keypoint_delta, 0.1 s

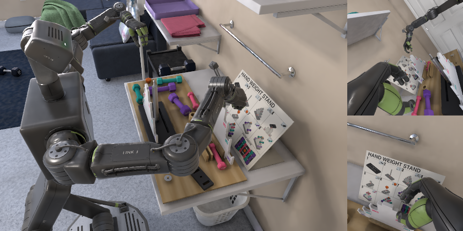R 223 653 820, -13 91 41, 96 0 29, 26, tips 15 27 124, 24 67 125, 6 67 126, -10 41 66, -21 39 60. L -171 594 1246, 32 88 -34, -61 47 64, 42, tips 15 -18 124, 24 -75 125, 6 -75 125, -10 -40 66, -21 -39 60. Base. Camera 953, 0 66 75, 100 1 0

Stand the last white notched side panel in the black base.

R495516513506501502498500499t500500500i500500500m500500500r500500500l500500500 L500500500503498497497502503t500500500i500500500m500500500r500500500l500500499 B500500500
